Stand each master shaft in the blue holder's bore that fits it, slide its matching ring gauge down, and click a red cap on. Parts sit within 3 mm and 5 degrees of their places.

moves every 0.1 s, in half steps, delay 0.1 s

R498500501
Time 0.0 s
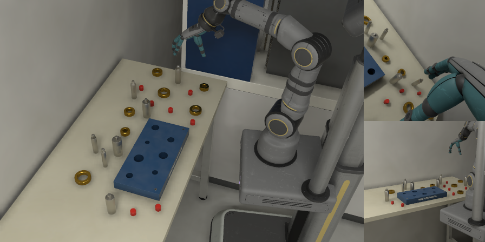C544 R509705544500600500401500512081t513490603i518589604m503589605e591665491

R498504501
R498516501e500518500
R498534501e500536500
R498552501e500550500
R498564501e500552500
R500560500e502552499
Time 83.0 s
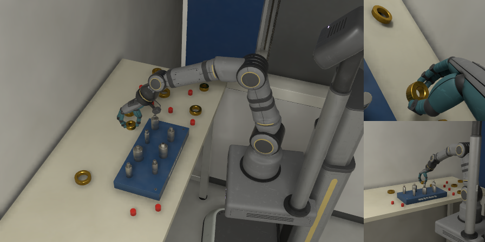C544 R459761514499600500400499497029t513518605i520559605m505560605e555691501

R563424444
R556454449499502498500m499492498
R547484458
R532510473
R516520486
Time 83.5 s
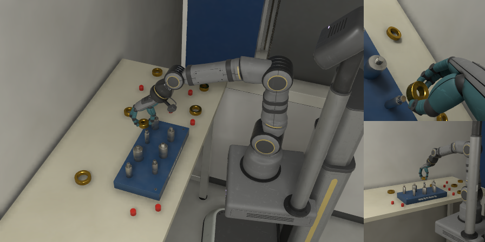C544 R471750503499600500400499499029t513518604i521559605m505560605e572687493

R505518496
hold
R500502500
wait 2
R500502500
R501504502
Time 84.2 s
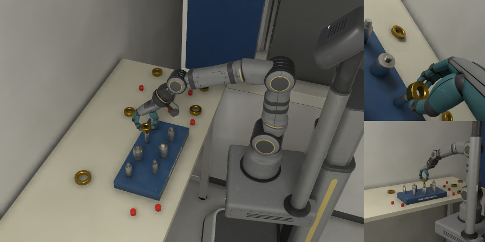C544 R473753502500600500400500499029t513518604i521559605m505560605e574687493

R501508502
R499510503
R498512501
R498512501
R500510500
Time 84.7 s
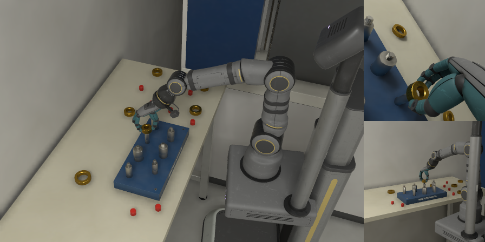C544 R473755502500600500400500499029t513518604i521559605m505560605e574687493

R501510502
R501510502
R499512503
R498512501
R500512500
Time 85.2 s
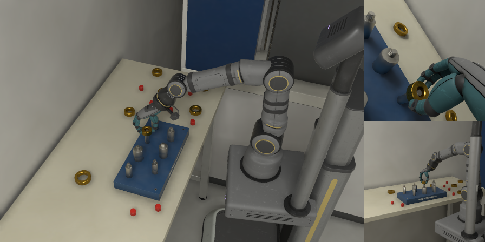C544 R473757502500600500400500499029t513518604i521559605m505560605e573687493

R500508500
hold
hold
hold
R498516501
R498532501
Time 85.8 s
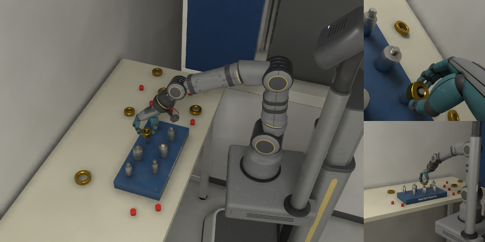C544 R473759502500600500400500499029t513518604i521559605m505560605e572687493

R500546500
R501546502
R501538502
R499528503t500515497i498493499
R498516501
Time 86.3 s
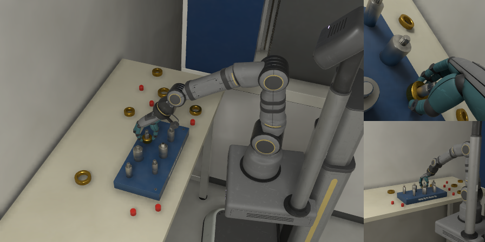C544 R473768502500600500400500499029t513518604i521559605m505560605e569688494

hold
hold
hold
Rt500508499i500496499m500496499
R500498500t501500500i501500500m500499500
R501492502t500499500i500501500m500501500
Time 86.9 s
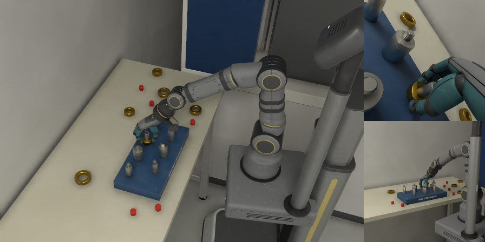C544 R473769502500600500400500499029t512518604i520559605m505560605e568688494

R501484502t500499500i500502500m500502500
R499466503t500498500i499503500m500503500
R495446509498502501500t500498500i500503500m500503500
R489426525500504500500t500492500i500509500m500508500
R480416548500508500500t500491500i500511500m500510500
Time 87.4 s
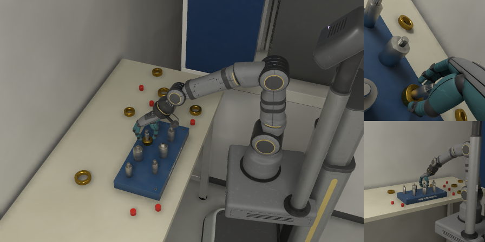C544 R473764502500600500400500499035t512515605i520562606m505563606e570688494

R467432575500510500500t501492500i500509500
R457460597500510500500t501496500
R450494611500510500500m501501500
R449518614500510500500
R452534615500510500500
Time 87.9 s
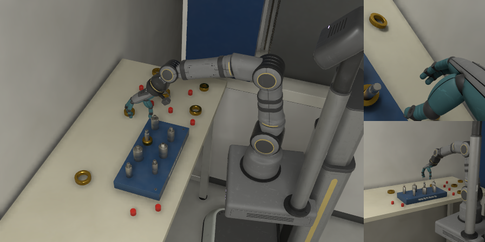C544 R466752518500600500400500506054t513506605i520573606m505573606e565688497

R452542610500510500500
R455548602501510502500
R459552592501510502500
R467552574501508502500
R475548557500506500500
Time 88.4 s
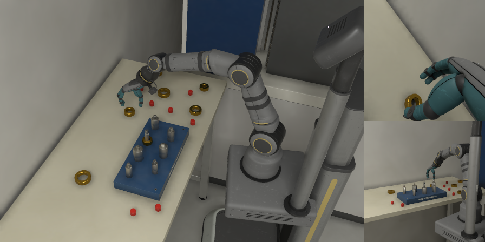C544 R455761542500600499401500513054t513506605i520573606m506572606e549695507

R485540535501504502500
R491532519
R497520508
hold
hold
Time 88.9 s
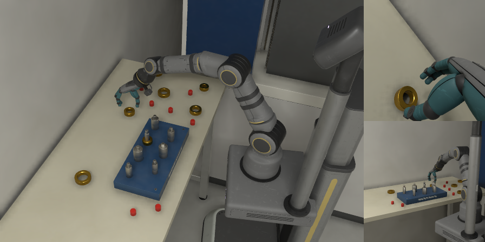C544 R452770550500600500401500516054t513506605i520573606m506572606e543699512

hold
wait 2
R500518500
R500536500
R500546500499502498500
R500542500
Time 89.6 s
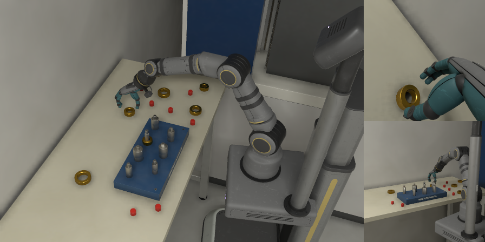C544 R452773550499600500401500516054t513506605i520573606m506572606e543700513

R500528500
hold
hold
hold
Rt500502500i500498500m500497500
Rt500505500i500496500m500495500
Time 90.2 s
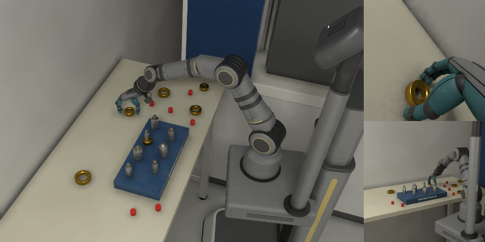C544 R452779550500600499401500517054t513506605i520573606m506572606e541701514

Rm500495500
Rt500504500i500496500m500495500
Rt500504500i500496500m500495500
Rt500504500i500495500m500494500
Rt500504500i500495500m500494500
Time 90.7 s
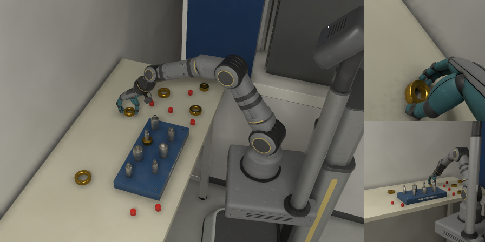C544 R452778550500600500401500517042t513512605i520567606m506565606e541701514

Rt500504500i500495500m500494500
Rt500499500i500494500m500500499
Ri500494500
Rt500503500i500498500m500497499
Rt500510499i499497499m500494499
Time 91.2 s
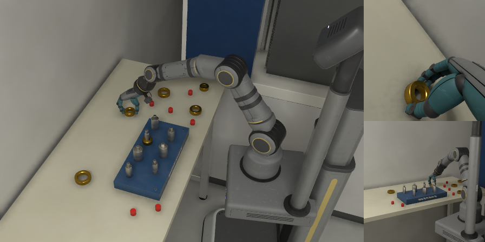C544 R452778550500600500401500517038t513511605i520561606m506563605e541701514

Rt501512498m500494499
Rt501512498i499496499m499494499
R499498498t501512498
R502484484i500495499
R503468466502498499500
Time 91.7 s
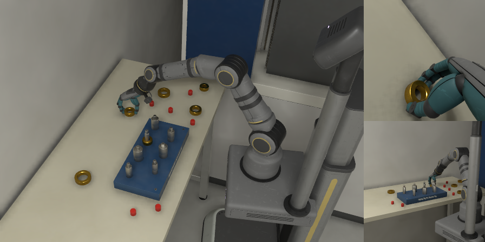C544 R452778549500600499401500517035t513513604i520561605m505561606e541701514

R506450434503496501500t500511498m500493498
R507442407500492500500
R510440389500490500500t500513498
R511444381500490500500t500514498i499494499m500492498
R512448379500490500500t500516497i499493498m500491497
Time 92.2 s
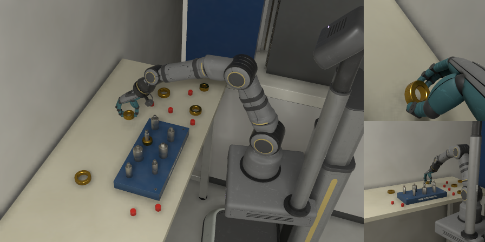C544 R453768532500600500401500512035t513513604i520561605m505561606e547695506

R512450377499490498500
R512452377499488498500
R512452377500488500500i499494499
R512454377500490500500
R511456375500490500500
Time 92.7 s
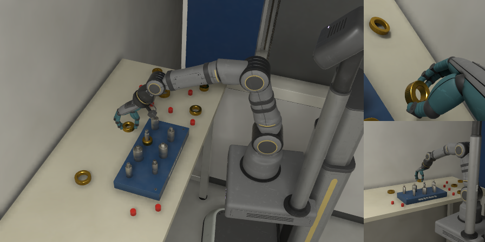C544 R456757505500600501400500504035t513513604i520560605m505561605e557690496

R513460374499490498500
R513464374497488499500
R512470379497490499500
R509480387498490501500
R508496403500492500500
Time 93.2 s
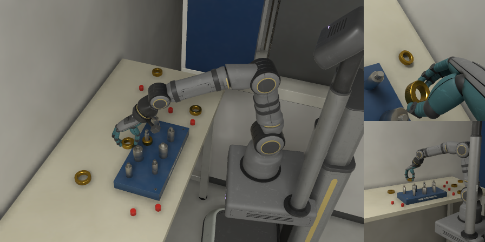C544 R459749478500600500400500497035t513513604i520560605m505561605e562689492

R508512422500492500500
R504522450
R503524472
R500518491
hold
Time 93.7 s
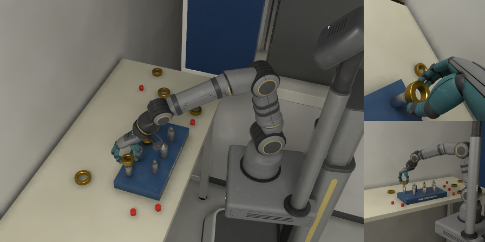C544 R460753464500600501400500493035t513513604i520560605m505561605e560689490

hold
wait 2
R498502501
R498506501
R498510501
R500510500
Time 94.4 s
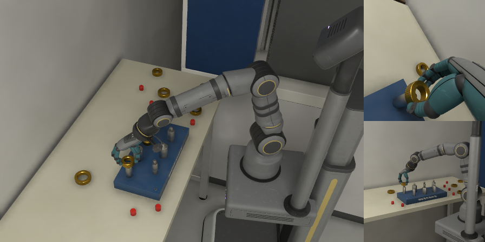C544 R460754464500600500400500493035t513513604i520560605m505561605e560689490

R501510502
R501510502
R501510502
R499510503
R498508501
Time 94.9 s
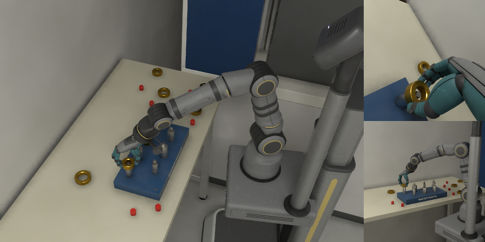C544 R460757464500600500400500493035t513513604i520560605m505561605e559690490

R498508501
R500510500
R501510502
hold
hold
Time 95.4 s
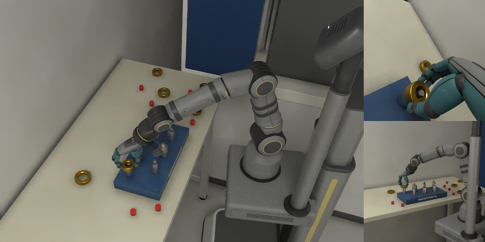C544 R460759464500600500400500493035t513513604i520560605m505561605e559690489

hold
R500516500
R500532500
R501544502
R499544503
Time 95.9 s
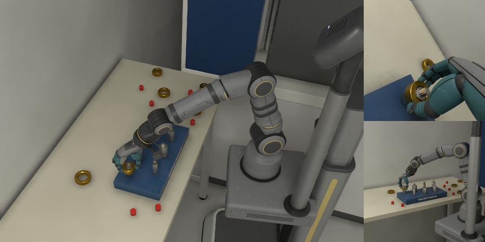C544 R460763464500600500400500493035t513513604i520560605m505561605e558690489

R501538502
R499528503
R501516502t502515498m500490497
hold
hold
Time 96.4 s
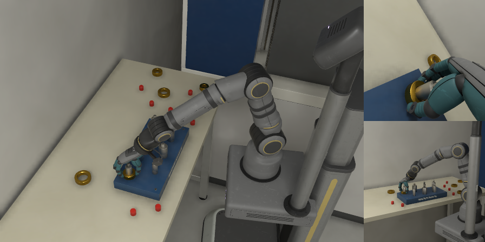C544 R460770464500600500400500493035t513513604i520560605m505561605e555691489

hold
Rt500508499i500497499m500495498
R498496501t499500500i500499500m500499500
R498492501t500499500i500501500m500501500
R498482501t500498500i500502500m500502500
R499466503t500498500i500503500m500502500
R499448503t500498500i500503500m500503500
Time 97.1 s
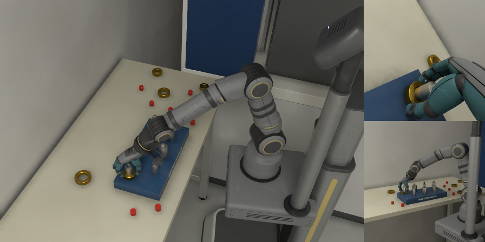C544 R460768464500600500400500492038t513511605i520562605m505562605e555691489

R490422502t500493500i500509500m500509500
R479404503t500489500i500514500m500514500
R451406504i500513500m500513500
R426426506t500495500
R404472509
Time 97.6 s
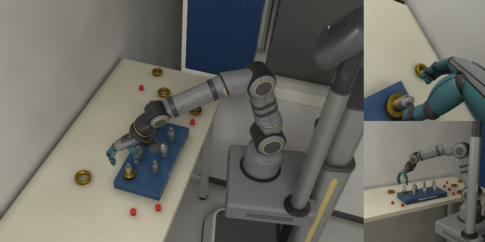C544 R457752464500600500400500493061t513501605i520575605m505575606e557690489

R393512510
R393546510
R397562508
R407570508499498503500
R418570507
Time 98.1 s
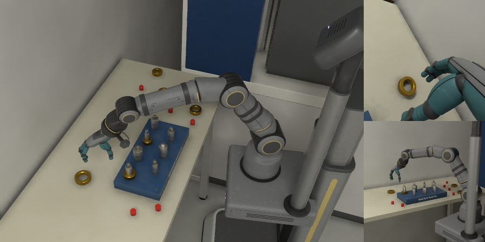C544 R435754466501600501400501492066t513500605i520578605m505579605e537701488

R437566506
R454558505
R471546504
R484534503
R494520501
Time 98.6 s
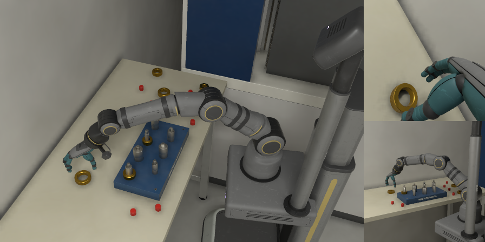C544 R421767467500600500400500492066t513500605i520578605m505579605e524713487

R498508501500500500500
hold
hold
hold
R501518502
R501534502
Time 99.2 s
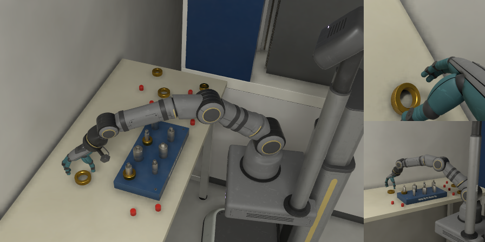C544 R420770467500600500400500492066t513500605i520578605m505579605e523715487

R503546501
R503542501
R501530502
hold
hold
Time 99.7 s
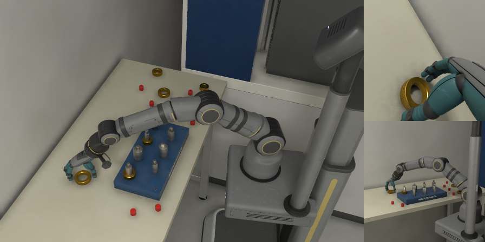C544 R421778467500600500400500492066t513500605i520578605m505579605e522716487

hold
Rt500501500i500497500m500497500
Rt500504500i500495500m500495500
Ri500495500
Ri500495500m500495500
Rt500504500i500495500m500495500
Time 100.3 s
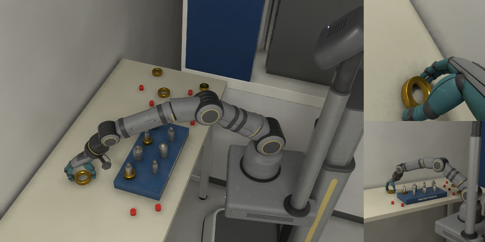C544 R421779467500600500400500492058t513503605i520573605m505574605e522716487

Ri500495500m500495500
Rt500503500i500495500m500495500
Rt500503500i500495500m500495500
Rt500504500i500501500m500495500
Rt500503500i500499500m500499499
Rt500509500i499496500m500497499
Rt500515499i499492499m500494498
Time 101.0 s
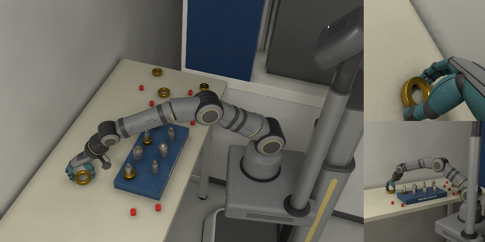C544 R421779467500600500400500492049t513507605i520568605m505568605e522716487

R500498500m500493498
Rt501516498i499492499m500492498
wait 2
R501498502m500492499
hold
R503494503
R513478505
R529456511
R555434520
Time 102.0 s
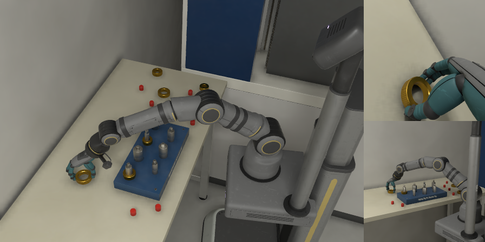C544 R422777467500600500400500492047t513508605i520567605m505567605e523715487

R578420529
R596416534
R604418538
R606422539
R609426540499498498500
